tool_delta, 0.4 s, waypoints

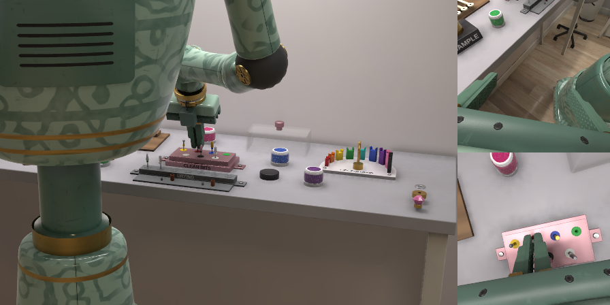R -61 509 1641, 10 93 36, 96 0 -27, 4. L -466 494 1423, 73 63 27, 18 20 -96, 110. Base. Camera 554, 1 31 95, 100 -2 0

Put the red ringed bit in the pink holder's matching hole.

R500500500501500499511 L500500500 B500500500
